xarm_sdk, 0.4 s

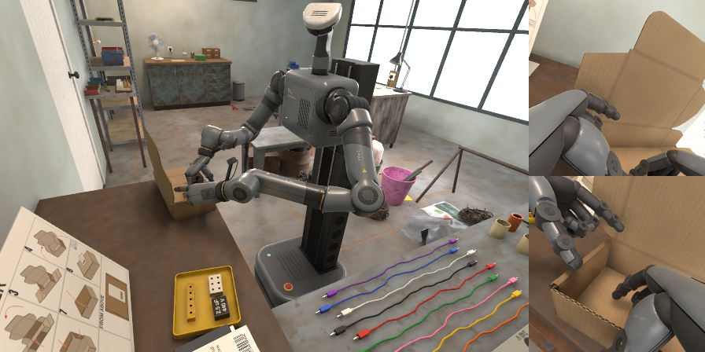R 524 10 40, -12 33 -94, 97 22 -4, 55, tips 17 -4 124, 28 92 126, 6 44 75, -13 40 67. L 570 91 108, 10 -88 -47, -99 -11 -1, 61, tips 16 6 124, 28 -99 125, 6 -44 75, -13 -40 67. Base. Camera 687 891 614, -38 -78 -49, -91 41 4
right.set_servo_cartesian([524.3, 10.1, 40.3, -177.4, -20.4, 101.9])
right.set_gripper_position(489)
right.move_thumb(16.8, -3.6, 123.9)
right.move_index(27.7, 92.2, 126.0)
right.move_middle(5.6, 44.0, 75.0)
right.move_ring(-13.1, 40.1, 67.0)
left.set_servo_cartesian([570.0, 90.9, 108.2, -179.0, -62.1, -84.4])
left.set_gripper_position(536)
left.move_thumb(16.3, 5.7, 123.8)
left.move_index(28.3, -98.9, 125.2)
left.move_middle(5.6, -43.8, 75.0)
left.move_ring(-13.1, -40.4, 66.8)
base.move(0.0, 0.0, 0.0)

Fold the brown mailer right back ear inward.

right.set_servo_cartesian([530.9, -43.6, 100.1, -177.9, -12.8, 105.2])
right.set_gripper_position(308)
right.move_thumb(16.9, 13.3, 123.8)
right.move_index(27.4, 82.6, 124.8)
right.move_middle(5.6, 43.8, 75.6)
right.move_ring(-13.0, 40.1, 66.9)
left.set_servo_cartesian([541.0, 103.6, 120.2, -180.3, -49.8, -85.1])
left.set_gripper_position(627)
left.move_thumb(16.7, 13.2, 122.1)
left.move_index(28.8, -104.8, 124.2)
left.move_middle(5.6, -43.9, 75.0)
left.move_ring(-13.1, -40.0, 66.8)
